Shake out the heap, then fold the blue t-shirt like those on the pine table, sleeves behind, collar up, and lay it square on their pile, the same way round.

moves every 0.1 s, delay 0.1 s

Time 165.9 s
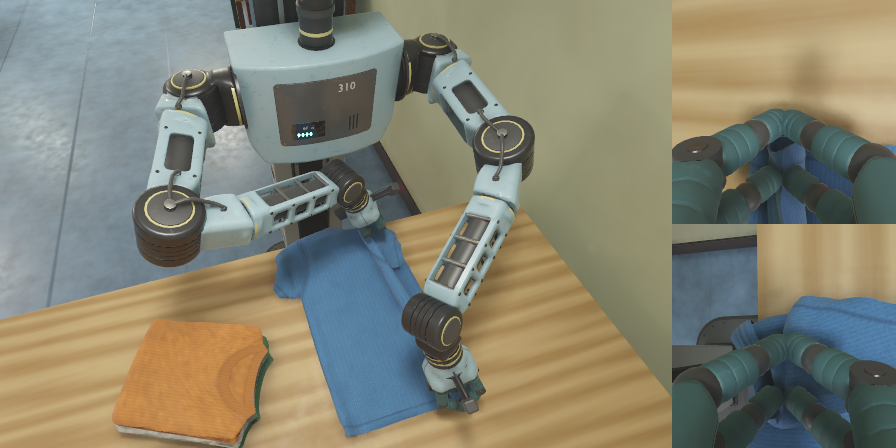C554 R521677382536590526528516405000t519497631i519506632m481507632r481492633e439607328 L555681287539588473409531472000t519504631i519495633m481492629r481507628e567606366

R498512501 L498505501
R499507501 L499503501500500499500
hold
hold
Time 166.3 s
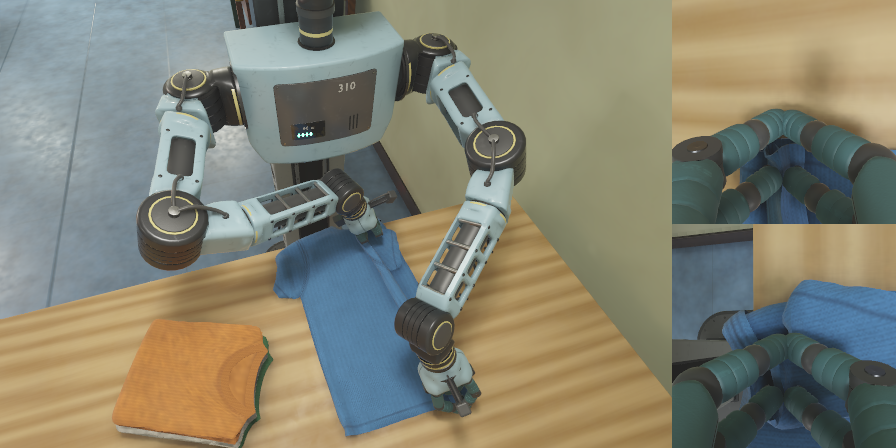C554 R520682381535590527529517406000t519497631i519506632m481507632r481492633e439610328 L554683287541587473410534472000t519504631i519495633m481492629r481507628e565607365

hold
hold
hold
R500499501
R501499501 L501499501
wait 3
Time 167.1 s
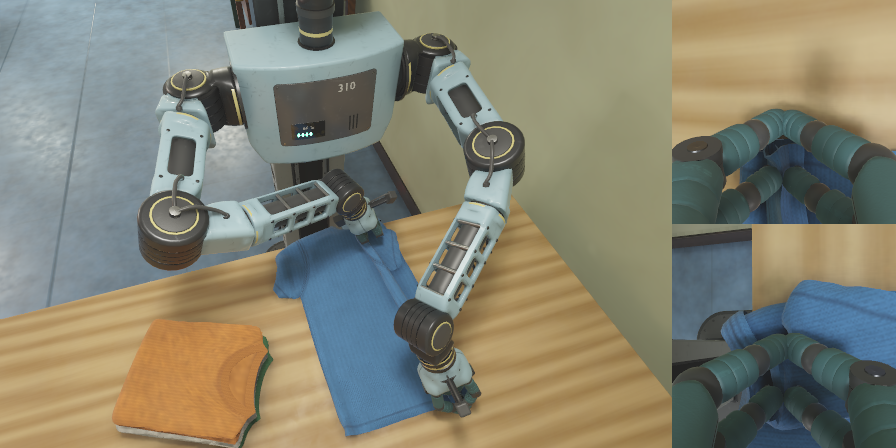C554 R520682381535590527529517406000t519497631i519506632m481507632r481492633e439610328 L554683287541587473410534472000t519504631i519495633m481492629r481507628e565607365

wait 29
R502494502499500499500 L501497502
R505489504498500498500e505492500 L502495502
R508484505497500497500 L502493502
R509483506497500497500 L502493502
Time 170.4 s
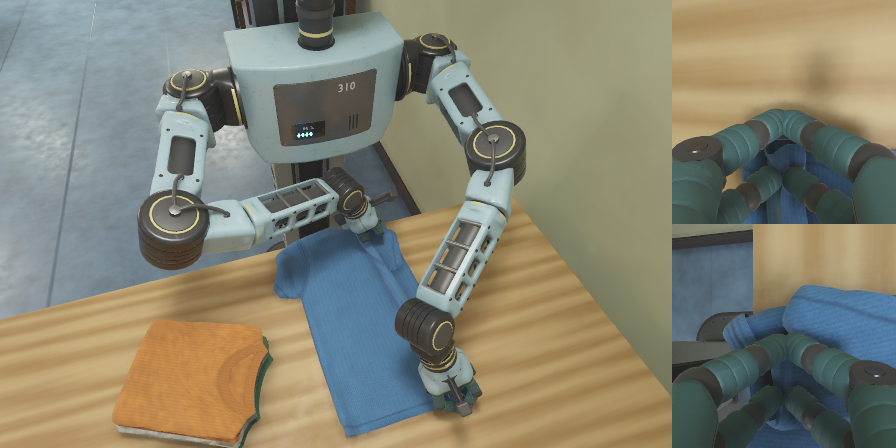C554 R521681381535590527529517406000t519497631i519506632m481507632r481492633e440609328 L554683287541587473410534472000t519504631i519495633m481492629r481507628e566607365

R509483506497500497500 L502492502
R509484506497500497500 L502492502
R509490506497500497500 L503494502
R510497506497500497500 L504497502
